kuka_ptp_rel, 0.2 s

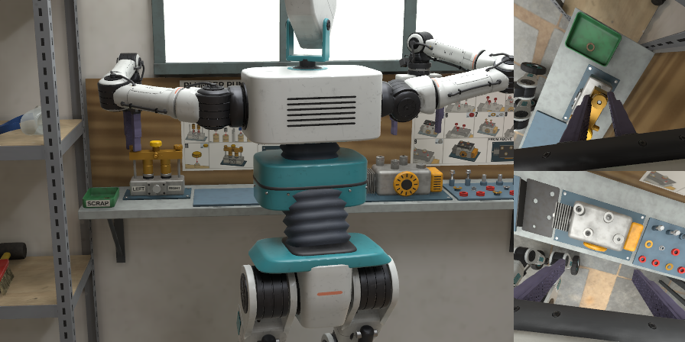R joints 13 100 7 122 -71 102 -147, 311 -401 221, 0 0 -100, 0 -100 0, 128. L joints 94 53 -83 65 -92 100 -49, 545 434 160, 0 0 -100, 88 48 0, 32. Torso joints 329. Base. Camera -1679 457 631, 95 -18 -25, -19 -98 -1

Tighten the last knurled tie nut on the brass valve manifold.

L: PTP_REL {A1 -0.09, A2 -0.01, A3 0.16, A4 0.01, A5 -0.04, A6 0.08, A7 0.41}
L: GRIP(23.0)
